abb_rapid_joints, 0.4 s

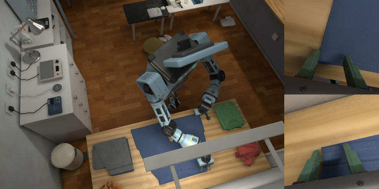R joints 52 14 -34 52 9 -67 52, 641 -298 823, 43 -25 -87, -51 -86 -1, 45. L joints 52 15 -78 99 46 -94 46, 330 20 816, 0 1 -100, -51 -86 -1, 47. Torso joints 516. Base. Camera 395 -726 2414, -31 30 -90, 70 71 -1
T_ROB_R: MoveAbsJ [52.3,13.9,-33.8,51.9,9.4,-67.2,52.3], vmax, fine, tool0;
T_ROB_R: g_MoveTo 45.0;
T_ROB_L: MoveAbsJ [51.7,15.5,-77.7,98.6,46.0,-94.1,45.8], vmax, fine, tool0;
T_ROB_L: g_MoveTo 47.0;
Set_torso [516.0];
Set_base [0.0,0.0,0.0];

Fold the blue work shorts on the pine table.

T_ROB_R: MoveAbsJ [51.3,13.2,-33.8,48.5,8.6,-63.2,52.8], vmax, fine, tool0;
T_ROB_L: MoveAbsJ [50.2,15.0,-79.3,95.4,43.8,-90.3,44.9], vmax, fine, tool0;
T_ROB_L: g_MoveTo 44.7;
Set_base [-0.2,0.0,0.0];
